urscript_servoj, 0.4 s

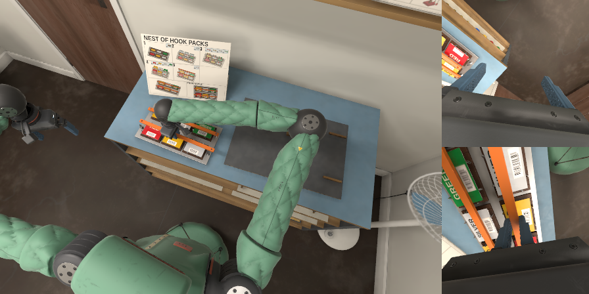R joints 107 19 -100 113 103 -80 15, 604 113 90, 0 -1 -100, -97 24 0, 15. L joints 127 87 -90 130 116 -115 69, 445 471 290, 0 0 -100, -34 94 0, 110. Torso joints 465. Base. Camera 214 -148 1000, 37 5 -93, 17 -99 2
servoj([1.8719, 0.3316, -1.7487, 1.9720, 1.8010, -1.3939, 0.2634]) # right
rq_move(219) # right
servoj([2.2106, 1.5193, -1.5742, 2.2739, 2.0301, -2.0148, 1.2032]) # left
rq_move(0) # left
set_torso([0.465])
set_base([0.000, 0.000, 0.0000])

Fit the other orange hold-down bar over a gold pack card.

servoj([1.8456, 0.2884, -1.7535, 1.9491, 1.7727, -1.3776, 0.2718]) # right
rq_move(229) # right
servoj([2.2113, 1.5180, -1.5736, 2.2750, 2.0315, -2.0145, 1.2055]) # left
set_base([0.000, 0.000, -0.0004])
